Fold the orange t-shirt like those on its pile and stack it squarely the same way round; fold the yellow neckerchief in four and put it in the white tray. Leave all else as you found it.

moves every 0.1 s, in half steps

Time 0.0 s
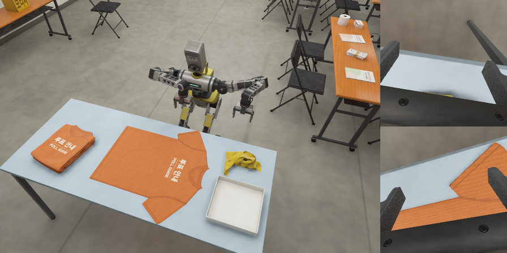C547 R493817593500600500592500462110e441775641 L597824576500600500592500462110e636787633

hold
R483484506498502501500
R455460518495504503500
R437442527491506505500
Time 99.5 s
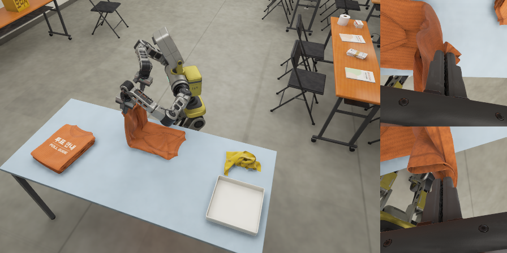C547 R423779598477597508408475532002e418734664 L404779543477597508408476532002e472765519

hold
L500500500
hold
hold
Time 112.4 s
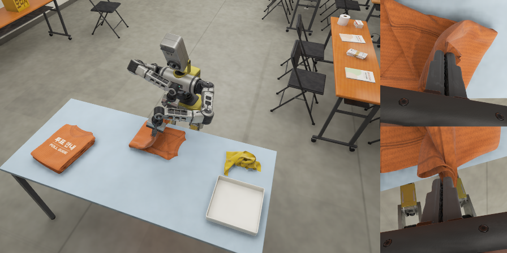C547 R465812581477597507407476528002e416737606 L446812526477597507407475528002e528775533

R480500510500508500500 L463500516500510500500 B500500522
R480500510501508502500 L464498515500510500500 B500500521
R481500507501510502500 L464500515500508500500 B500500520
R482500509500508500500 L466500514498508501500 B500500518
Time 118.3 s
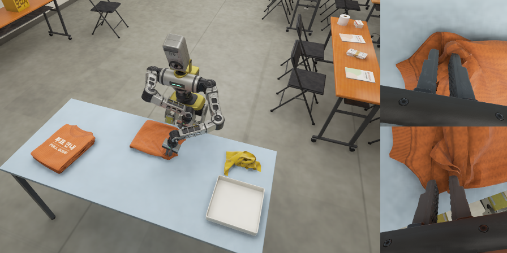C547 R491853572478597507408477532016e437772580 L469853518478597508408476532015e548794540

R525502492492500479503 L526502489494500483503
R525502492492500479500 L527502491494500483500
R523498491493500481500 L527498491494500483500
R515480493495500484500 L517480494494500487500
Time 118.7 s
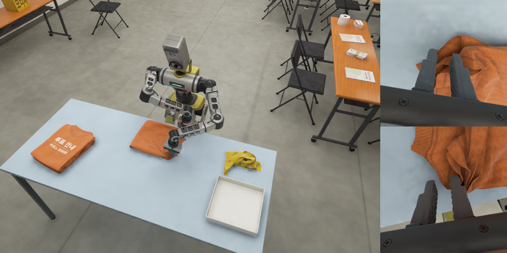C547 R496853570493600502406492533019e433773580 L474853515490599504406490533018e547792539

R506462499496500486500 L508462498497500490500
R500454500495500489500 L503452498498500492500
R500454500497500490500 L502452499498500492500
R500452500497500490500 L503454501498500492500
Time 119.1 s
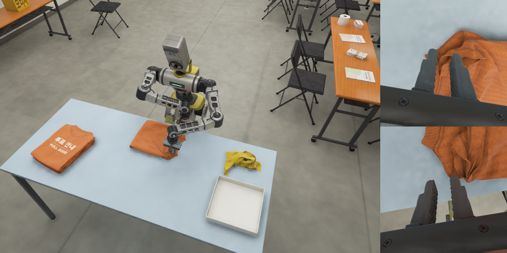C547 R497844570502600499406502533019e427769581 L476844515497600501406496533018e545787539

R500456500497500490500 L503456501498500492500e489470497
R500472500 L502472499
L500490500
hold
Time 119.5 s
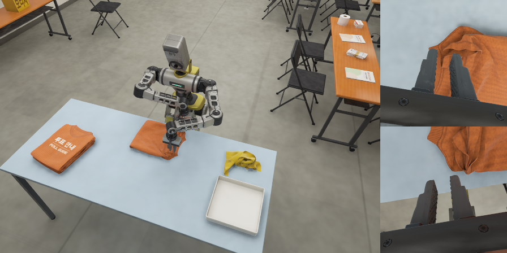C547 R497838570506600498406507533019e424766582 L476838515500600500406500533018e544783538

L500500500
R497502502500500500493 L494502501500500500494
R476508507 L471508510
R453514515500500500496 L445516524500500500496
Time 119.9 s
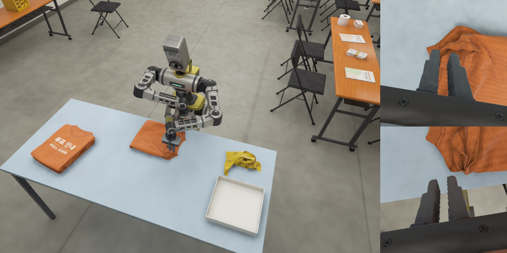C547 R495838570506600498406506533012e422766582 L474838516500600500405500533012e542784538

R441518519 L430518531
R440518520501500502495 L429518529500500500494
R441518519 L431518528
R445520517 L435520528
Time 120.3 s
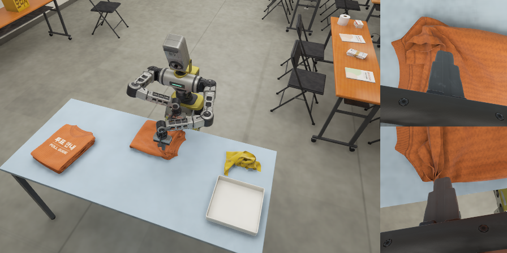C547 R482842574505600498406506533000e411766586 L459842522500600500406500533000e529786539

R465522512501500502500 L458522519e458504507
R487526506 L484526508
R498530501 L496528500
R496530500 L498532501
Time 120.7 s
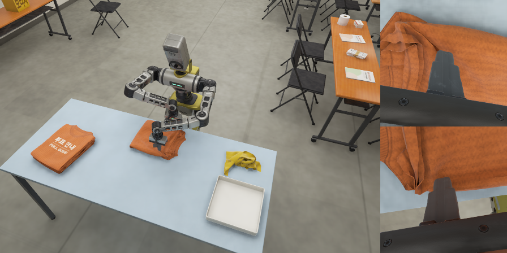C547 R477848576505600498406505533000e407769586 L453848524500600500405500533000e523788540

R496528500 L498530501
R500528500 L500526500
R510518497 L509516495
R518506496 L520508490
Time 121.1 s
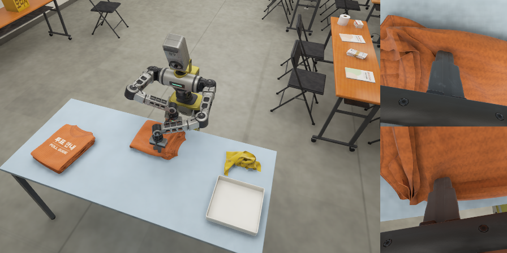C547 R478853575505600498406505533000e408772585 L453853524500600500405500533000e523791540

R523500495 L528502488
R524500493 L529500487
R524500493 L528500488
R524500493 L528500488
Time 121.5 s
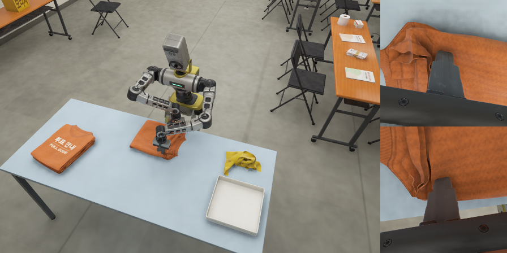C547 R482853574504600498406505533000e413773584 L459853522500600500406500533000e529791539

R524500493 L528500488
R524500493 L528500488
R524502493 L525502487
R525502492 L525502487
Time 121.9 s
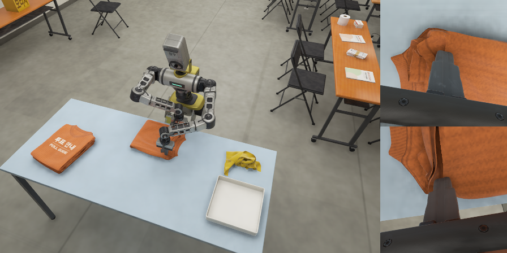C547 R488853573504600498406505533000e418774582 L465853519500600500405500533000e534791539

R525502492 L524502490
R524502493 L526502489
R523504491 L525502487
R525504492 L525502487
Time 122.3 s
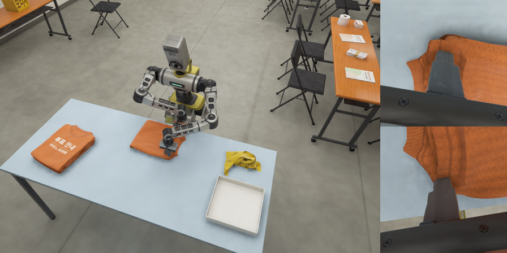C547 R493854571505600498406505533000e423775581 L470854517500600500405500533000e539791539

R525502492 L523502488e518492499
R522498494 L524498490
R515476493499500498500 L516476492
R510452497498500497500 L511454495
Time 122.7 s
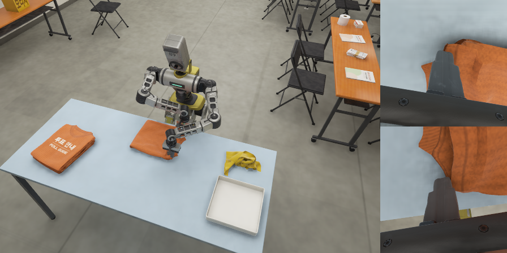C547 R497852569505600498406505533000e427775580 L475852514500600500405500533000e543790539

R503442498499500494500 L508442498
R502446499 L506444499
R502466499499500498500 L503466498
R503488501 L502488499
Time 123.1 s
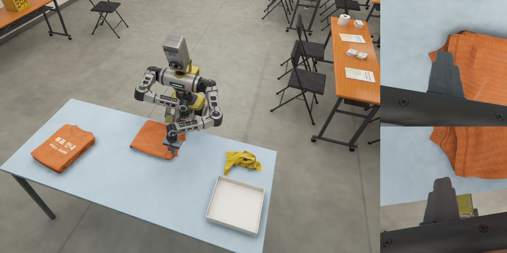C547 R498842569508600497406508533000e424770581 L476842514500600500406500533000e544785538

hold
hold
R465494505500484500510 L517494497500484500510
R432486511499470503508 L535488493500470500508
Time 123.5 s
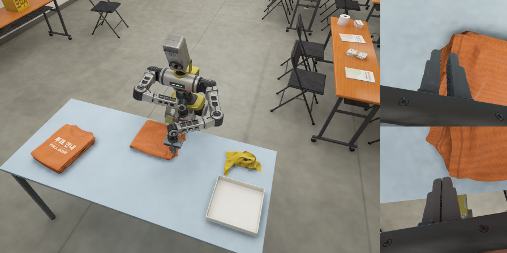C547 R493841570508600497404508525010e422770582 L479841513500600500403500525010e545785538

R417484513500464504500 L543484490500464500500
R419484514500462504500 L543484490500462500503
R419484514500462504500e430484531 L543484490500462500500
R418484515500464504500e430486535 L543484490500464500503
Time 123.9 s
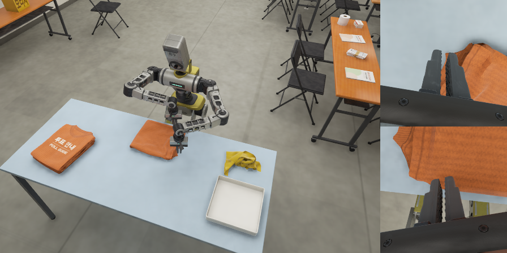C547 R476837573505600499400505498006e406767587 L488837511500600500400500498011e554784540

R418486515500464504505e431488540 L543484490500464500500
R419486514500464504508 L543486490500464500503
R418484512501464506500 L543486490500464500500
R418484512501462506500 L543484490502464499503
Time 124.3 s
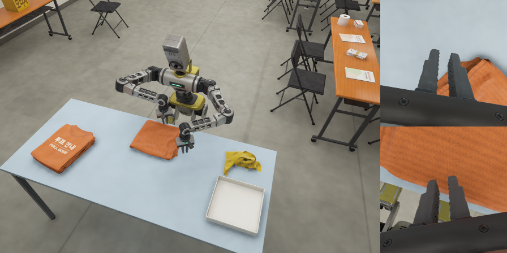C547 R458834575502600500404502471014e391765596 L497834509500600500404500471017e561783542

R419486514500462504500 L543484490502462499500
R420486511500464504505 L541486494500462500500
R436490495499464503500 L523490507500464500500
R452496475501464502500e484504519 L505494523500464500505e512488504
